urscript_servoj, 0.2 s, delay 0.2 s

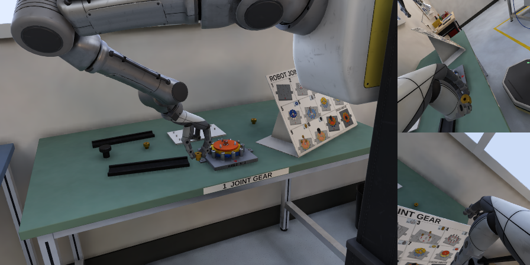R joints 46 88 -37 114 -108 66 -138, 559 -358 354, 0 0 -100, 100 0 0, 104, tips 9 -10 133, 25 112 135, 7 113 135, -11 113 131. L joints 46 82 -92 133 64 -21 -16, 393 264 89, 0 0 -100, -19 98 0, 16, tips 16 -34 134, 25 -67 135, 6 -66 135, -11 -44 63. Torso joints 881. Base. Camera -458 552 514, 88 -30 -37, -35 -94 -5
servoj([0.8087, 1.5444, -0.6442, 1.9954, -1.8790, 1.1525, -2.3999]) # right
rq_move(0) # right
set_thumb([0.009, -0.010, 0.133]) # right
set_index([0.025, 0.112, 0.135]) # right
set_middle([0.007, 0.113, 0.135]) # right
set_ring([-0.011, 0.113, 0.131]) # right
servoj([0.8050, 1.4376, -1.5982, 2.3226, 1.1149, -0.3682, -0.2844]) # left
rq_move(216) # left
set_thumb([0.016, -0.034, 0.134]) # left
set_index([0.025, -0.067, 0.135]) # left
set_middle([0.006, -0.066, 0.135]) # left
set_ring([-0.011, -0.044, 0.063]) # left
set_torso([0.881])
set_base([0.000, 0.000, 0.0000])

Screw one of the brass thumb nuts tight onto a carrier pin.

servoj([0.8083, 1.5441, -0.6446, 1.9937, -1.8790, 1.1515, -2.4012]) # right
servoj([0.3837, 1.1530, -1.1602, 2.3496, 0.3539, -0.8030, 0.6692]) # left
rq_move(252) # left
set_thumb([0.017, -0.052, 0.128]) # left
set_index([0.024, -0.057, 0.132]) # left
set_middle([0.006, -0.058, 0.131]) # left
set_ring([-0.011, -0.045, 0.061]) # left
set_base([0.000, 0.000, -0.0005])
